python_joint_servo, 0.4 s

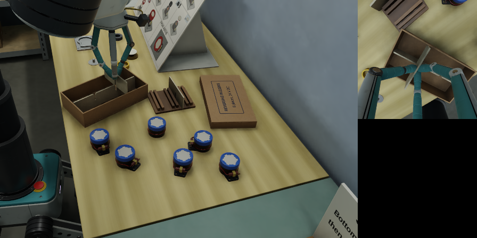R joints 70 43 -95 115 -111 79 43, 367 -95 76, 0 2 -100, -85 -53 -1, 0, tips 0 -7 199, 5 3 199, -4 3 199. Torso joints 461. Base. Camera 370 -902 624, 16 74 -66, 98 -16 6
arm.servo_j([1.230, 0.747, -1.664, 2.003, -1.946, 1.373, 0.743])
arm.gripper.move(0.000)
arm.move_thumb(0.000, -0.007, 0.199)
arm.move_index(0.005, 0.003, 0.199)
arm.move_middle(-0.004, 0.003, 0.199)
torso.move(0.461)
base.move(0.000, 0.000, 0.000)

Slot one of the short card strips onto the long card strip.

arm.servo_j([1.200, 0.740, -1.677, 1.977, -1.976, 1.346, 0.735])
arm.gripper.move(0.022)
arm.move_thumb(0.000, 0.015, 0.191)
arm.move_index(-0.011, -0.014, 0.189)
arm.move_middle(0.013, -0.015, 0.188)
